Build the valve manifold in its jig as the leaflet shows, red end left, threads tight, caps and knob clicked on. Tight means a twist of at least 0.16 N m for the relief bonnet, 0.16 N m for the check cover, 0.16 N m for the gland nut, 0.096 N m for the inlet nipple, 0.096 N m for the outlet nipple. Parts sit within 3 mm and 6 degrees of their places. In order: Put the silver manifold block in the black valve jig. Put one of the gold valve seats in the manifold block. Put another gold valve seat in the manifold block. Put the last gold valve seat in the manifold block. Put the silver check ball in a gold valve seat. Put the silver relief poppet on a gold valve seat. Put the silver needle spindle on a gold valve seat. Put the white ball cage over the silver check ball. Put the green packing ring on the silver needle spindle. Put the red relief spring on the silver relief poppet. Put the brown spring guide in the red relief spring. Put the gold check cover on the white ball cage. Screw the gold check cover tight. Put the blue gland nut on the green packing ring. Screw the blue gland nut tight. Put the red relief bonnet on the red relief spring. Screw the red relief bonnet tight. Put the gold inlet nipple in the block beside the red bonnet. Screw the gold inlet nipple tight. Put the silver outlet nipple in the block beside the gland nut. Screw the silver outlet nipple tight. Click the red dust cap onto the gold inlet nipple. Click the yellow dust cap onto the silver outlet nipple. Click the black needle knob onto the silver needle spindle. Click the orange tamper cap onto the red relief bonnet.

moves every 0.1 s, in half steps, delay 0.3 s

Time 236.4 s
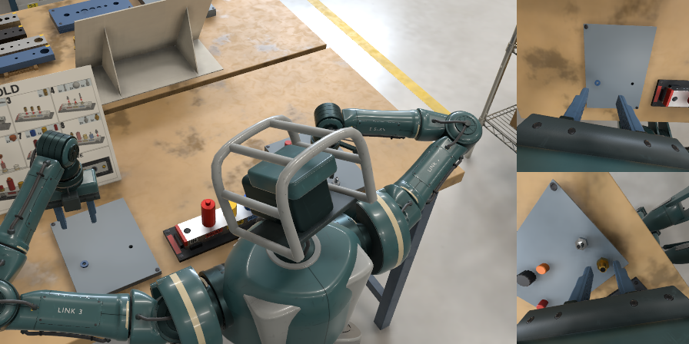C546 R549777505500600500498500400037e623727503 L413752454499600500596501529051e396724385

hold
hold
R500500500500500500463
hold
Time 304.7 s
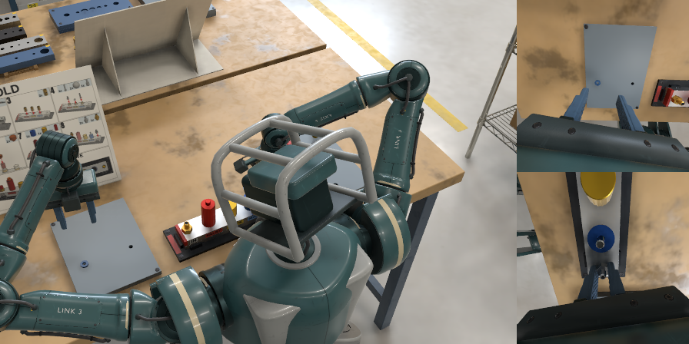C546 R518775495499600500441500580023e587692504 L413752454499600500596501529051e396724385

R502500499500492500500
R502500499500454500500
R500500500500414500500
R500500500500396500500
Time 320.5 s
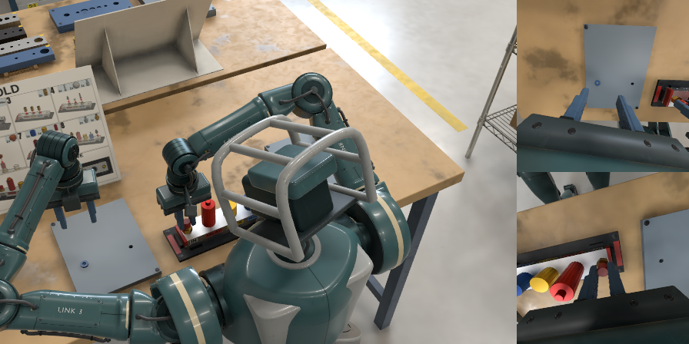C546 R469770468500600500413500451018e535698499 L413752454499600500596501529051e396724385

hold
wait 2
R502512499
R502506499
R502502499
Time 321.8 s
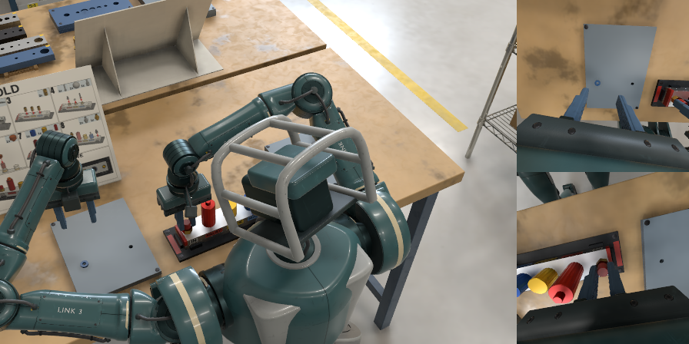C546 R469770468500600500413500451018e535698499 L413752454499600500596501529051e396724385

hold
hold
hold
R500494500
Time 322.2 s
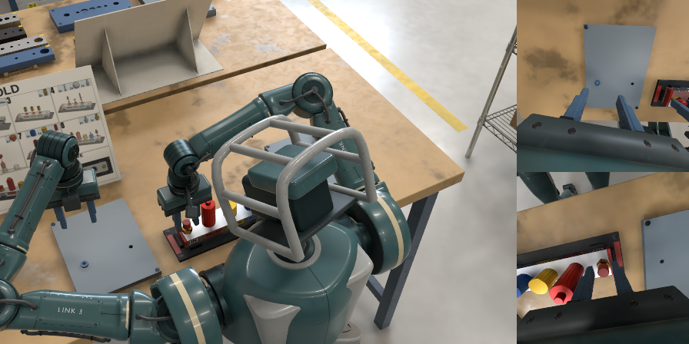C546 R469770468500600500413500451032e535698499 L413752454499600500596501529051e396724385

R500484500
R501462502
R503440505
R512418514
R525410528
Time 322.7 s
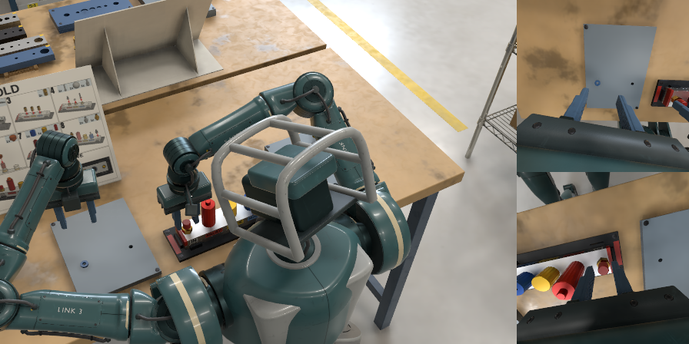C546 R469765468500600500413500451032e536697498 L413752454499600500596501529051e396724385

R540416545
R553430558
R561450570e575492521
R566468575e577500524
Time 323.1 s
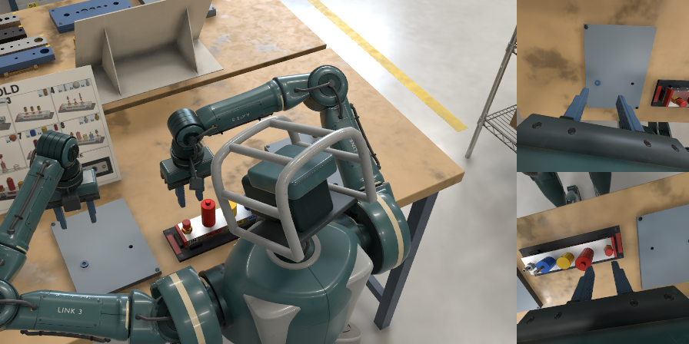C546 R476746476499600500413499451032e545691499 L413752454499600500596501529051e396724385

R570482579e579510528
R574492582e579516528
R574502582
R571506581
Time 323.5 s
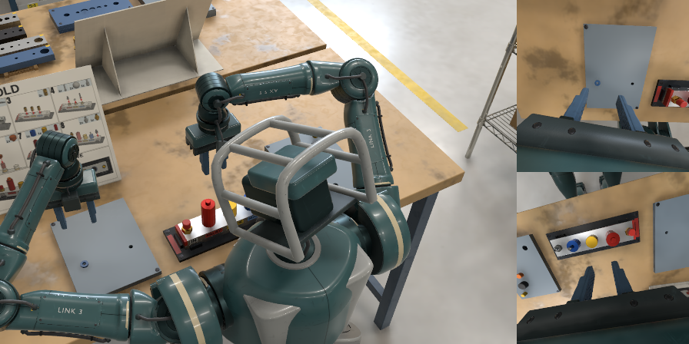C546 R491740492499600500413499451032e562691505 L413752454499600500596501529051e396724385

R571512581
R571518581
R571524581
R570526579
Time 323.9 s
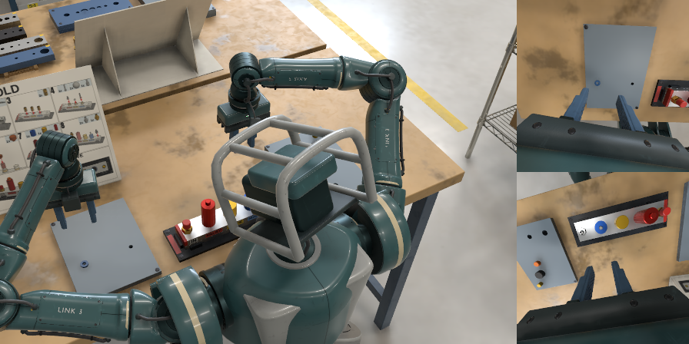C546 R504741507499600500413499451032e579697510 L413752454499600500596501529051e396724385

R569530577e557532503
R569534577e554532500
R567534576e549534500
R567538576e543536501
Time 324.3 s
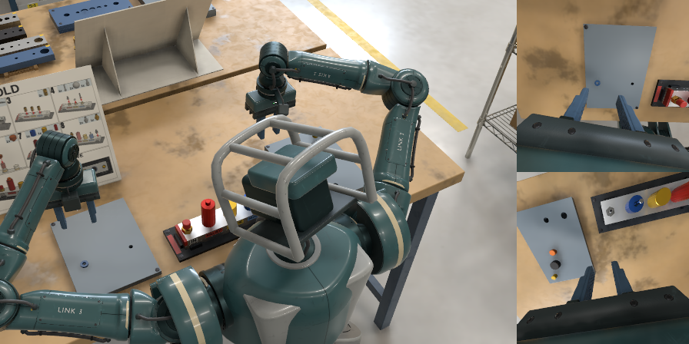C546 R520747525499600500413499451032e593706512 L413752454499600500596501529051e396724385

R566542575e538538501
R565546573e535534498
R563552569
R559552565
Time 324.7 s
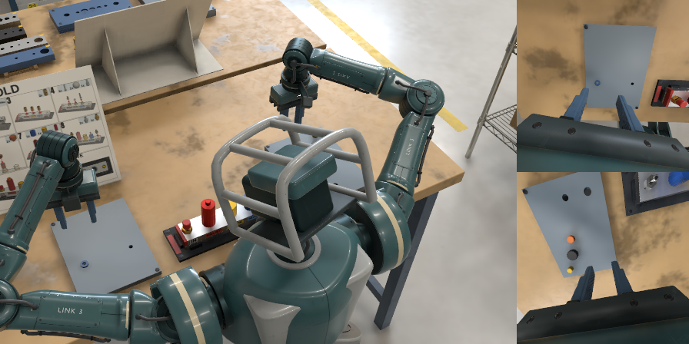C546 R534755541499600500413499451032e602713512 L413752454499600500596501529051e396724385

R550552556
R537550544
R525544528
R512534514
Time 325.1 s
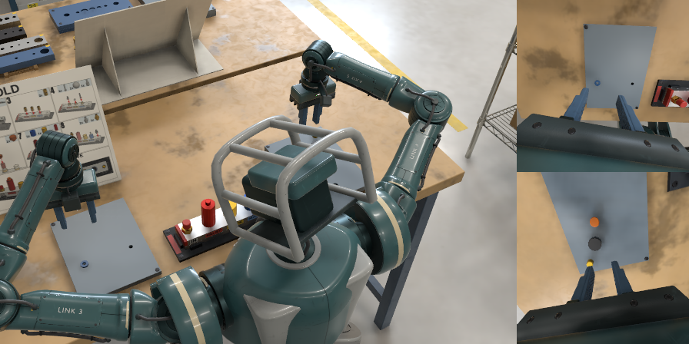C546 R548768556499600500413499451032e608720512 L413752454499600500596501529051e396724385

R504520504
R501508502500500500500
R500502500
hold
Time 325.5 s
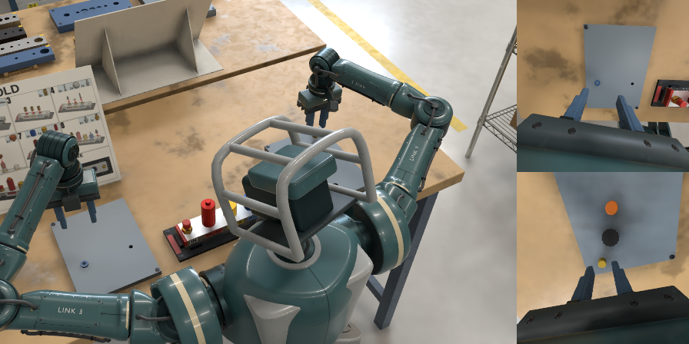C546 R550774559499600500413499451032e609724512 L413752454499600500596501529051e396724385

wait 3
R500506500
R499512498
R501520497
R502524499
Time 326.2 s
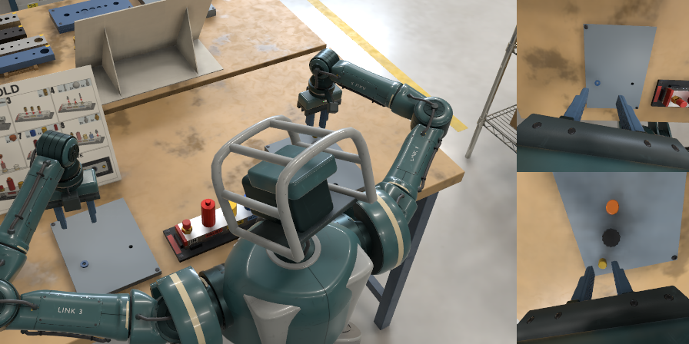C546 R550775559499600500413499451032e609724512 L413752454499600500596501529051e396724385

R500520500
R500512500
hold
hold
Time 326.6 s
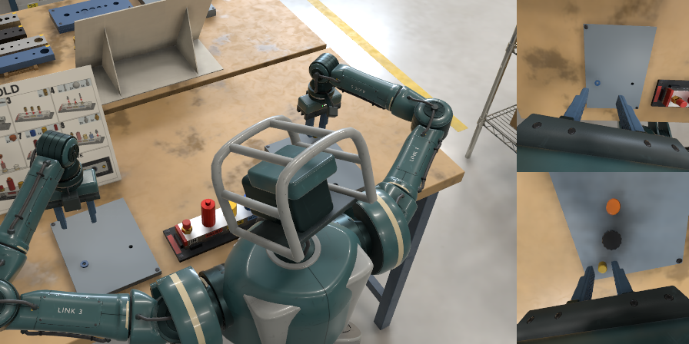C546 R551779559499600500413499451032e609725512 L413752454499600500596501529051e396724385

R500500500500500500468
hold
hold
hold
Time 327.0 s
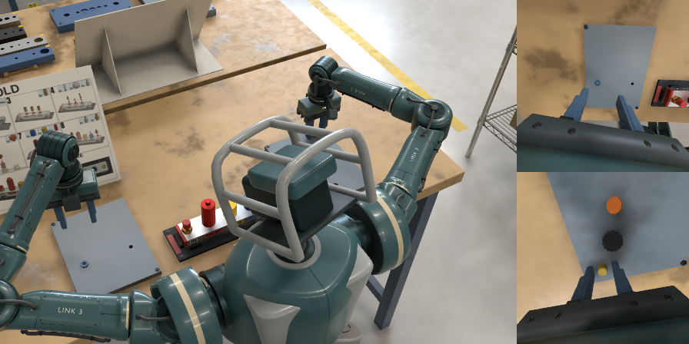C546 R551780559499600500413499451031e610726512 L413752454499600500596501529051e396724385

hold
hold
hold
hold
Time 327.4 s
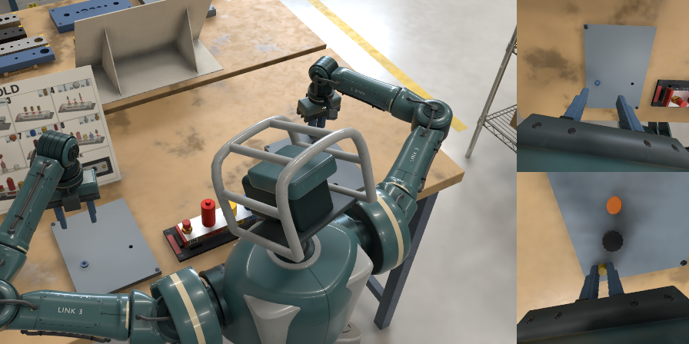C546 R551780559499600500413499451015e610726512 L413752454499600500596501529051e396724385

R500496500
R499486498
R496468491
R488450479e497476495
R478440460
R470442439
R464452426
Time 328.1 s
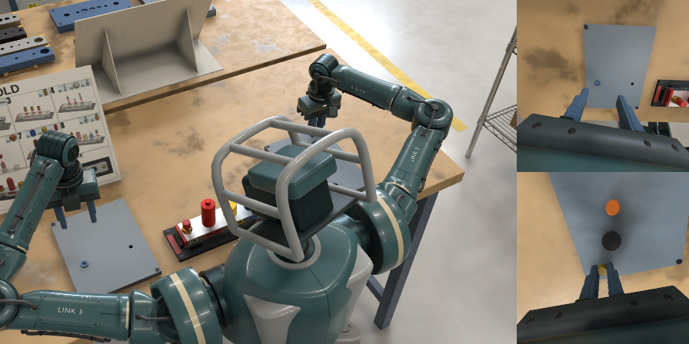C546 R550775557499600500413499452015e610723512 L413752454499600500596501529051e396724385

R458460420
R457468417
R457474414
R457480412e481470498
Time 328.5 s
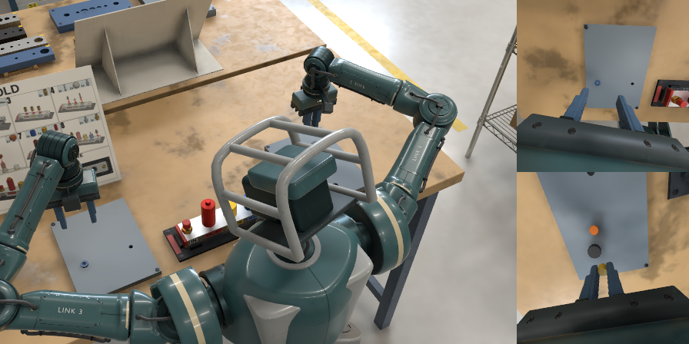C546 R543764544499600501413500451015e609718510 L413752454499600500596501529051e396724385

R454486411
R454490411
R455494413
R456500415
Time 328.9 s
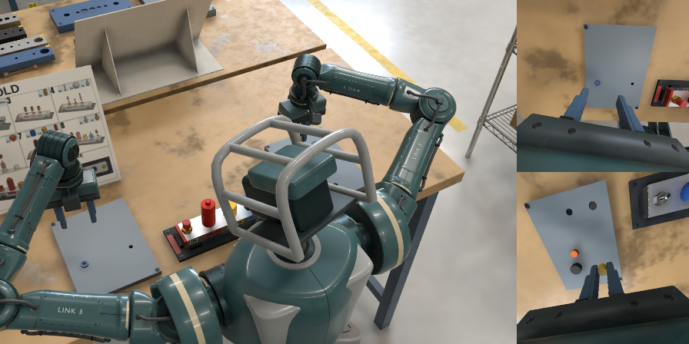C546 R534758525500600501413500451015e605713510 L413752454499600500596501529051e396724385

R457508417e458470501
R464516426
R471522441
R480526463
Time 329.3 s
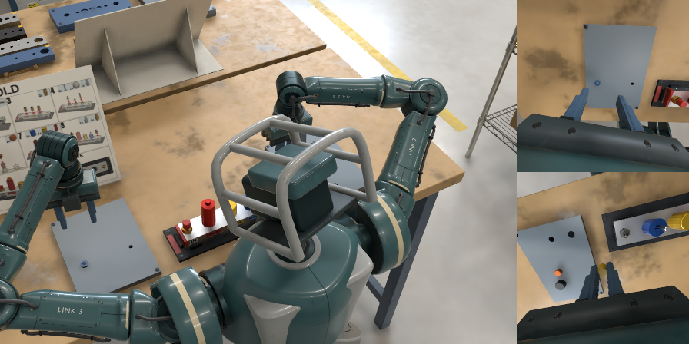C546 R524758506500600501413500451015e597707511 L413752454499600500596501529051e396724385

R490526480
R496518493
R499508498
hold
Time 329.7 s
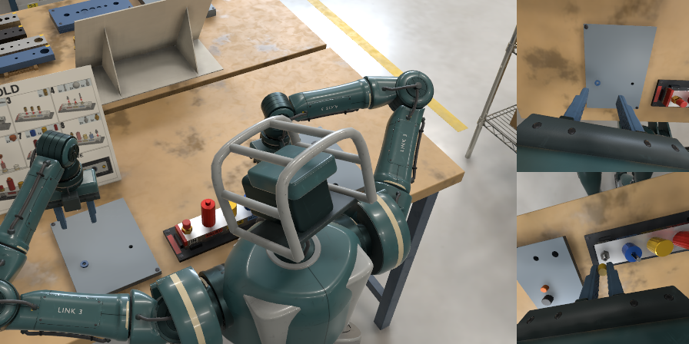C546 R518763495500600500413500451015e591705512 L413752454499600500596501529051e396724385

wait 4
R500502500
R500506500
R501514502
R501522502
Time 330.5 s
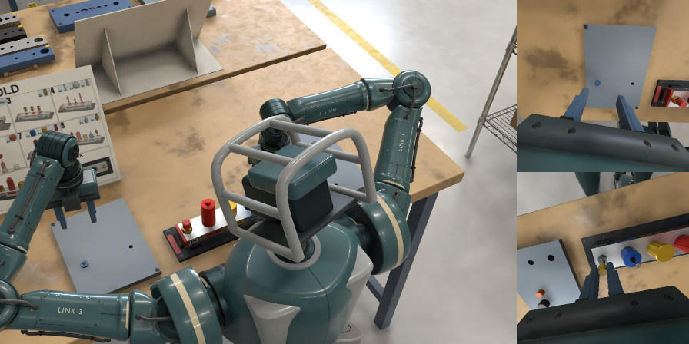C546 R518764495499600500413500451015e591705512 L413752454499600500596501529051e396724385

R498526501
R498528501
R500524500
R502518499
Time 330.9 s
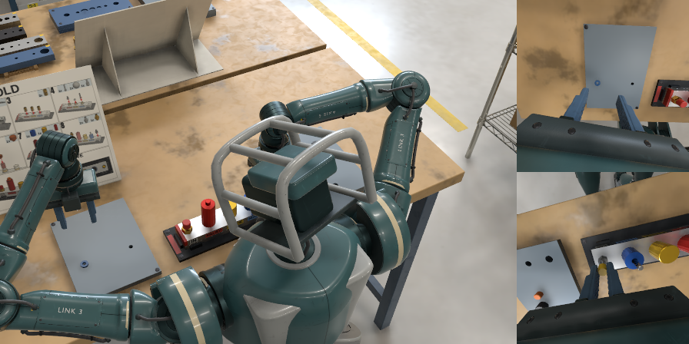C546 R518768495500600500413500451015e590707513 L413752454499600500596501529051e396724385

R500516500
hold
hold
hold
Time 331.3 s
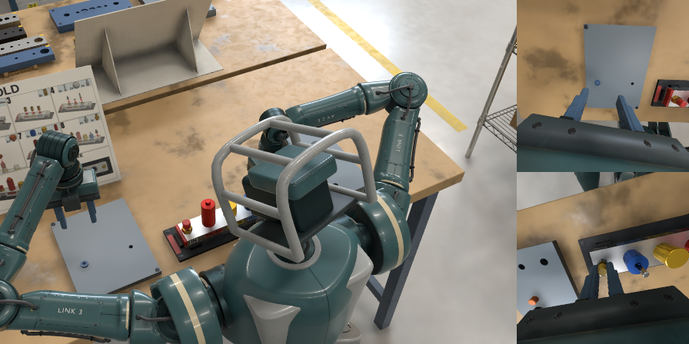C546 R518771495499600501413500451015e590708514 L413752453499600500596501529051e396724385

hold
R500512500
R500506500
R500502500
R500500500
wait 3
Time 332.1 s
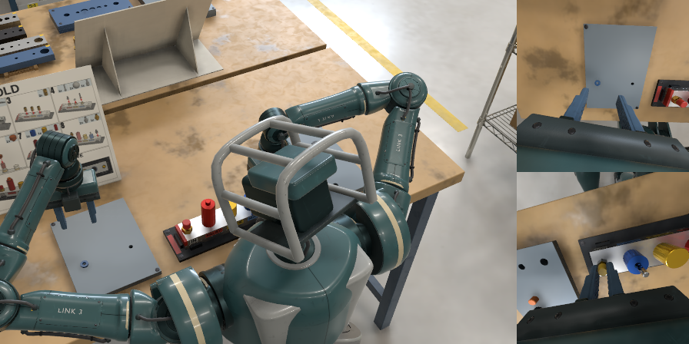C546 R518771495500600500413500451015e590708514 L413752454499600500596501529051e396724385

R500500500500500500515
hold
hold
hold
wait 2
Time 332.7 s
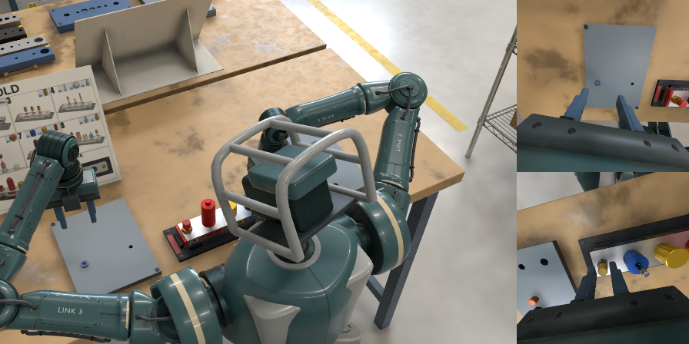C546 R518771495500600500413500451030e590708514 L413752454499600500596501529051e396724385

R500494500
R501486502
R506470508
R514456520500500500514e522488487
R528458544
R542470566
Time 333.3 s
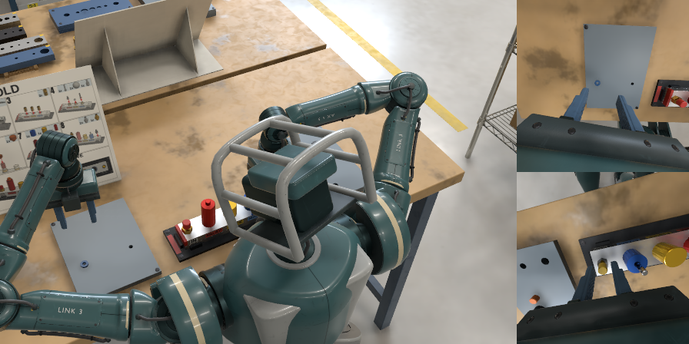C546 R518769495500600500413500451030e591707513 L413752454499600500596501529051e396724385

R551482580
R552492583
R552500583
R552506583
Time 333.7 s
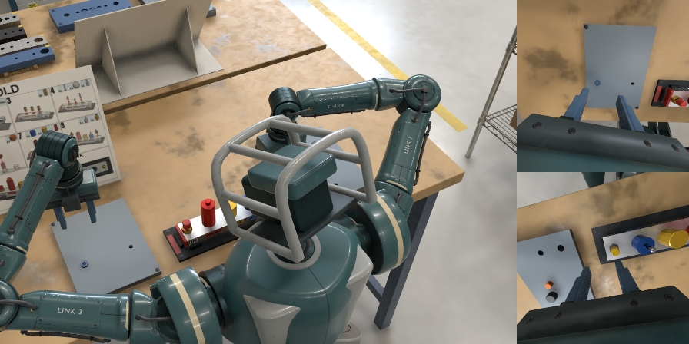C546 R525761506499600500413499451044e602710511 L413752454499600500596501529051e396724385

R552512583e533524490
R552518583e527520491
R551522580
R547530573
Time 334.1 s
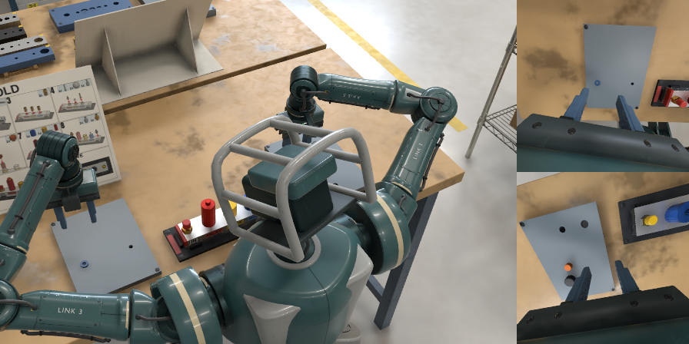C546 R537761524499600500413499451044e610717509 L413752454499600500596501529051e396724385

R539538561
R529542546
R517538530
R507530514
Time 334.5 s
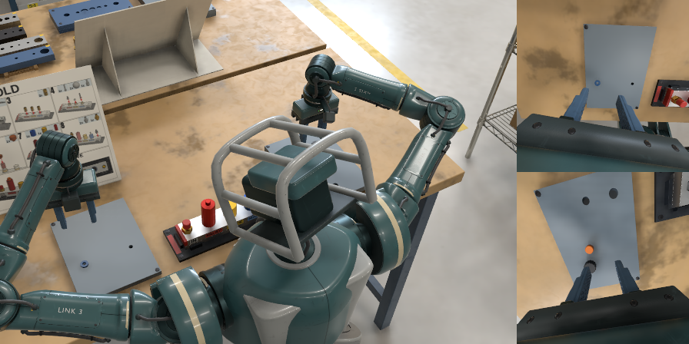C546 R547766541499600500413499451044e614722508 L413752454499600500596501529051e396724385

R502518504
R500508500
hold
R500502500
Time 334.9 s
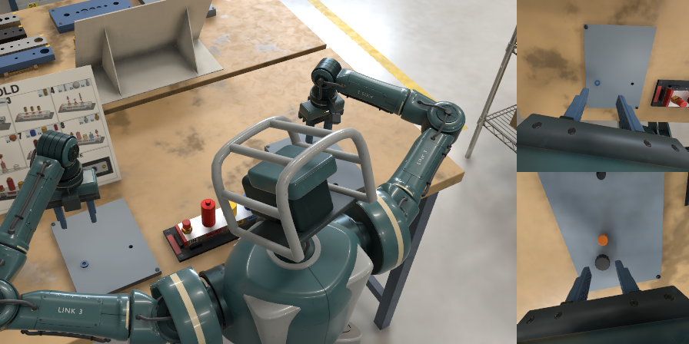C546 R551774546499600500413499451044e615724509 L413752454499600500596501529051e396724385

hold
hold
hold
R499504498
R499510498
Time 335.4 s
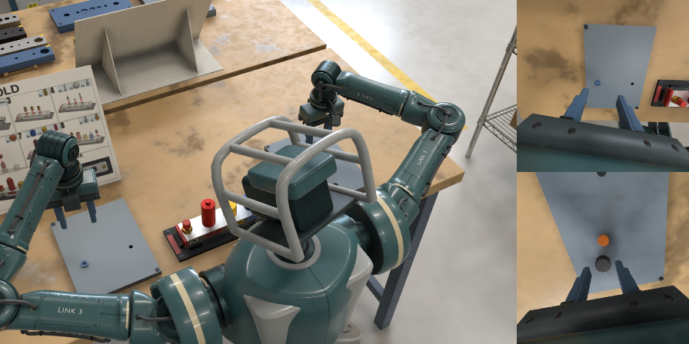C546 R551774546499600500413500451044e615725509 L413752454499600500596501529051e396724385

R500520500
R500526500
R500520500
R500510500
hold
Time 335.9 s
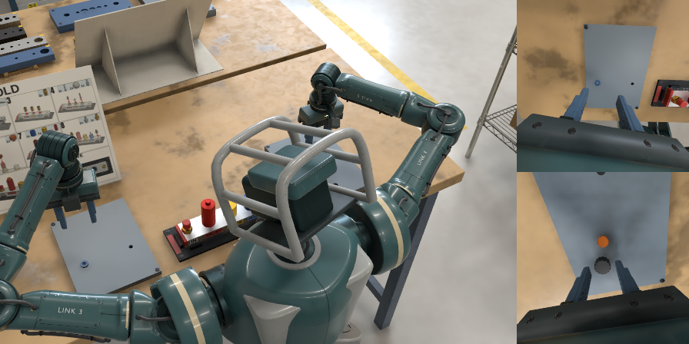C546 R550777546499600500413500451044e615726509 L413752454499600500596501529051e396724385

hold
R500500500500500500460
R500500500500500500460
R500500500500500500460
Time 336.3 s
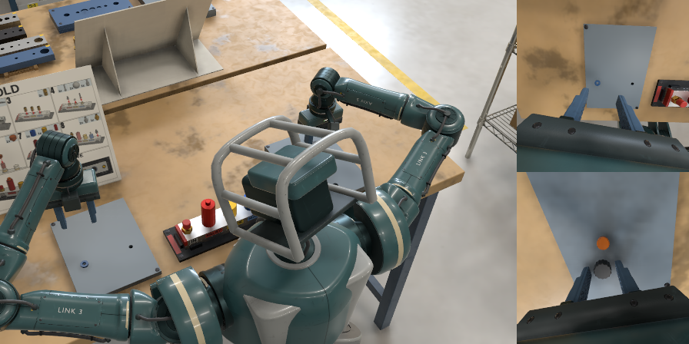C546 R550780546499600500413500451044e616726509 L413752454499600500596501529051e396724385

hold
hold
hold
hold
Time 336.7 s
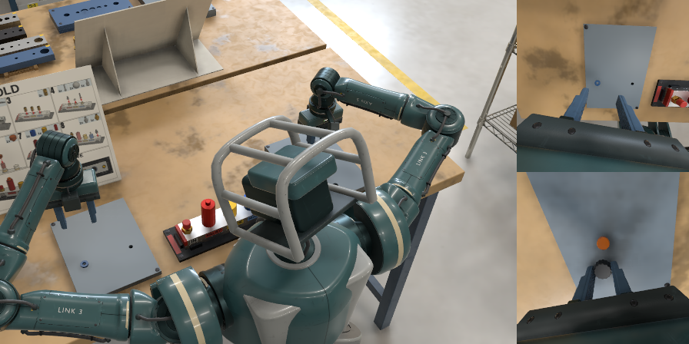C546 R550779546499600500413500451029e616726509 L413752454499600500596501529051e396724385

hold
R500496500
R499486498
R495464494
R488444486e494472496
R475432468e487468500
R462430450e480464501
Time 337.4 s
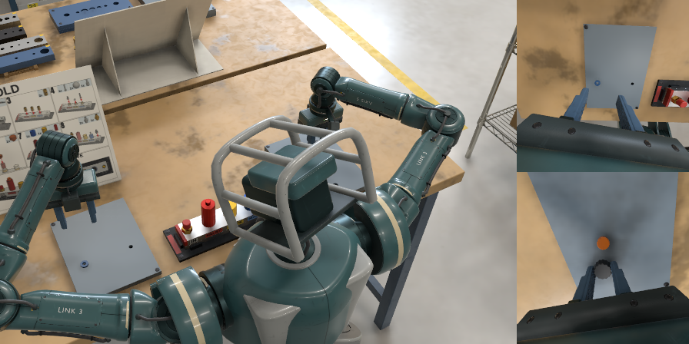C546 R550777546499600500413500451029e615725509 L413752454499600500596501529051e396724385

R451436437
R446444431
R443456426
R440464423
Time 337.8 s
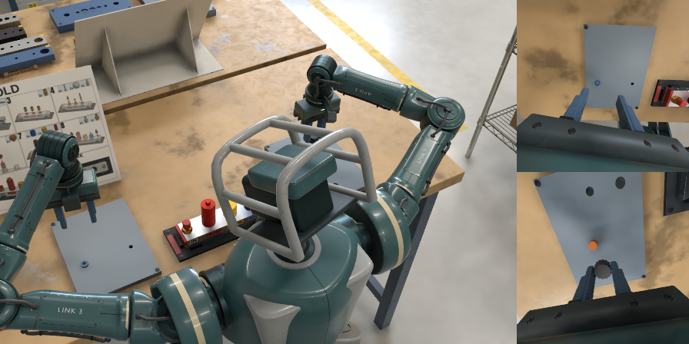C546 R544763537499600501413500451029e612718509 L413752454499600500596501529051e396724385

R439470421
R438476419e450458502
R437482417e444456499
R435486418e439458499
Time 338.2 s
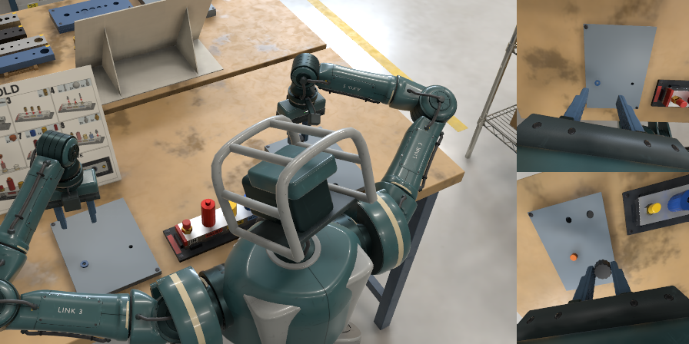C546 R531754521500600501413500451029e603710510 L413752454499600500596501529051e396724385

R436492420e437462498
R440500423
R448510432
R456518443
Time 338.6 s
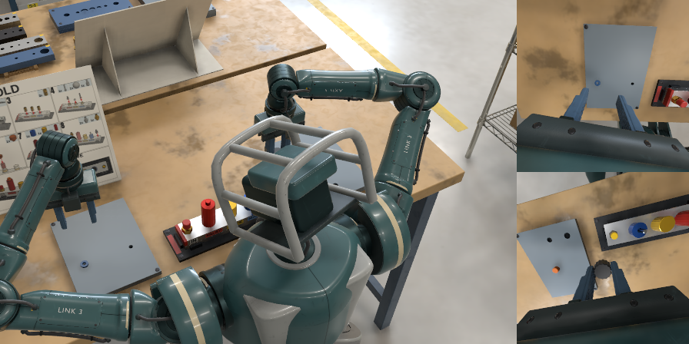C546 R516750501500600501413500451029e590701510 L413752454499600500596501529051e396724385

R471524463
R484526481
R495518494
R500508500
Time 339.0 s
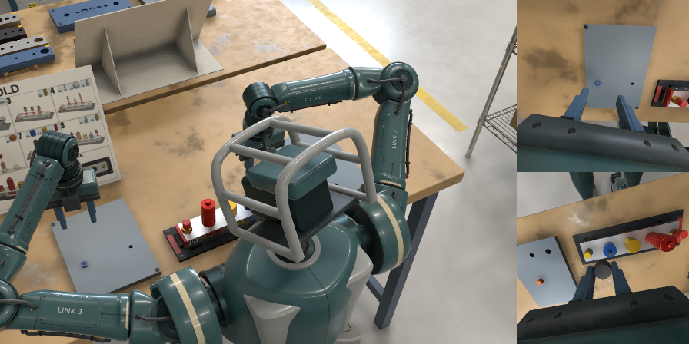C546 R507753490500600500413500451029e579697509 L413752454499600500596501529051e396724385

R500504500
R500502500
hold
hold
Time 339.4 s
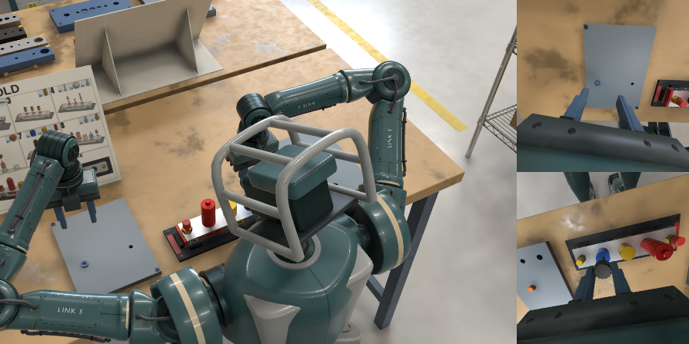C546 R506756488499600500413500451029e578697510 L413752454499600500596501529051e396724385

hold
R500502500
R500504500
R500512500
R500520500
R500524500
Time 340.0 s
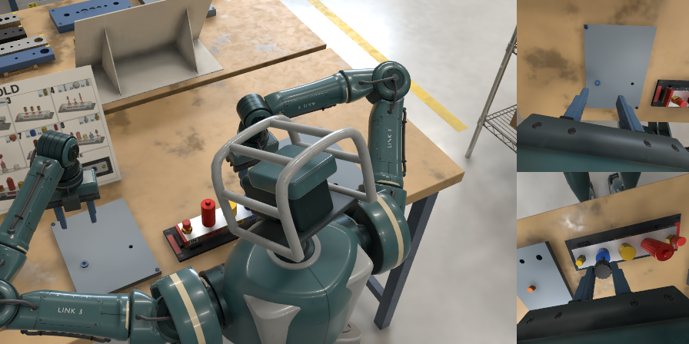C546 R506756488500600500413500451029e578698510 L413752454499600500596501529051e396724385

R500526500
R500522500
R500518500
R500516500
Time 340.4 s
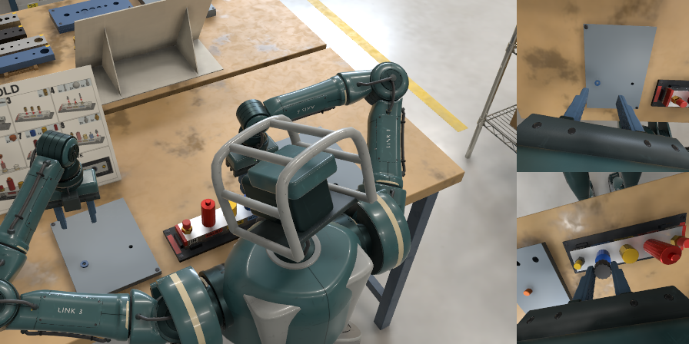C546 R506761488500600500413500451029e577699511 L413752454499600500596501529051e396724385

hold
hold
hold
hold
R501510502
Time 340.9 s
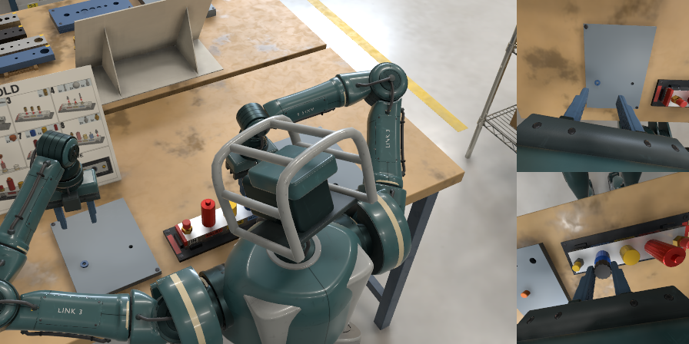C546 R506762488499600501413500451029e577700511 L413752454499600500596501529051e396724385

R501504502
R500500500
R500498500
R500496500
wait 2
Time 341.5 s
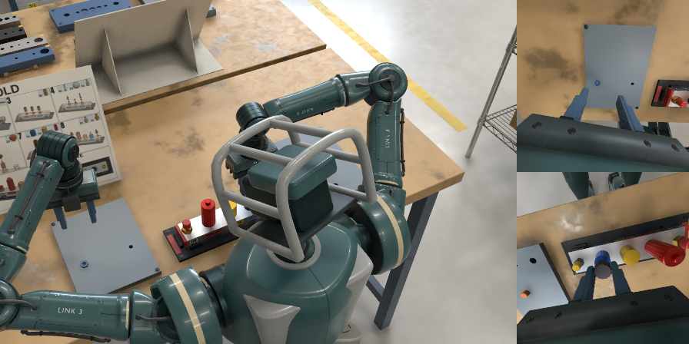C546 R506762488500600500413500451029e577700511 L413752454499600500596501529051e396724385

R500498500500500500516
hold
hold
hold
hold
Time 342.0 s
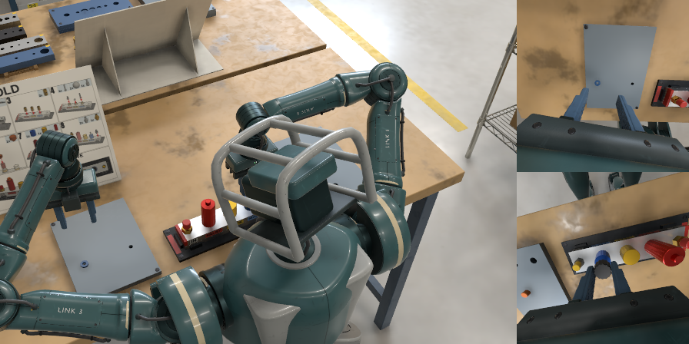C546 R506762488500600500413500451033e577699511 L413752454499600500596501529051e396724385

hold
R500494500
R503486501e505490493
R512470510
R523456524500500500488
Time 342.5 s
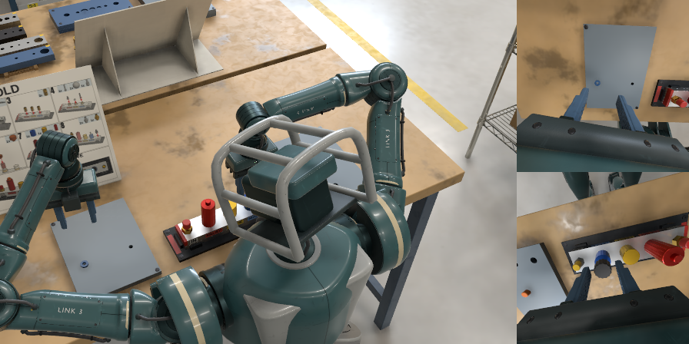C546 R506761489500600500413500451045e577699511 L413752454499600500596501529051e396724385

R546462549
R569478566
R580492576
R581502578
